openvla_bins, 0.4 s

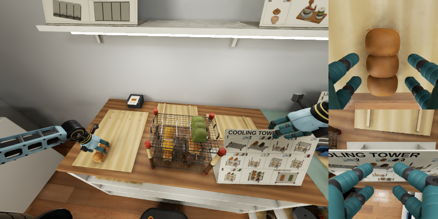R 447 86 423, 1 53 85, 100 1 -1, 26, tips 18 -21 131, 19 21 131, -19 21 131, -19 -22 131. L -369 221 624, 2 62 79, 99 8 -9, 64, tips 18 40 131, 19 -40 131, -19 -40 131, -19 40 131. Base. Head 6 44. Camera 1518, 0 -72 -69

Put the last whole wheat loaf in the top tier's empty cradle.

128 128 128 128 128 128 60 128 128 128 128 128 128 128 128 128 128 128 128 128 133 133 128 128 128 146 128 128 128 128 128 128 128 128 128 128 128 128 128 128 128 128 128
